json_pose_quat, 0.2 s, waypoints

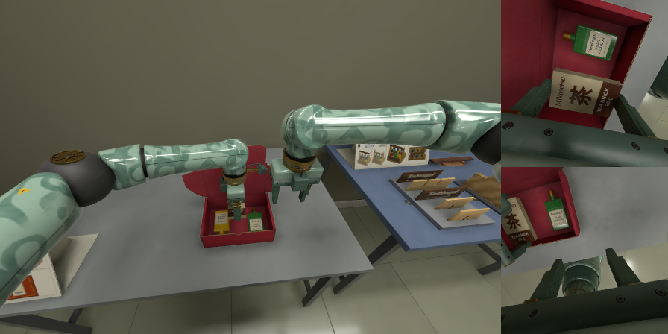R 433 -138 243, 1 1 -100, 0 -100 -1, 65. L 505 5 140, 0 1 -100, -100 0 0, 95. Base. Camera 151 -8 602, 76 -7 -65, -9 -100 0
{"right": {"position": [0.433, -0.138, 0.243], "rotation": [0.005, -1.000, 0.000, -0.004], "gripper": 0.065}, "left": {"position": [0.505, 0.005, 0.140], "rotation": [0.003, -0.709, 0.705, 0.002], "gripper": 0.095}, "base": [0.000, 0.000, 0.000]}

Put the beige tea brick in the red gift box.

{"right": {"position": [0.434, -0.138, 0.243], "rotation": [0.006, -1.000, 0.000, -0.006]}, "left": {"position": [0.510, 0.003, 0.099], "rotation": [0.001, -0.713, 0.702, 0.003], "gripper": 0.089}, "base": [0.000, 0.000, -0.001]}
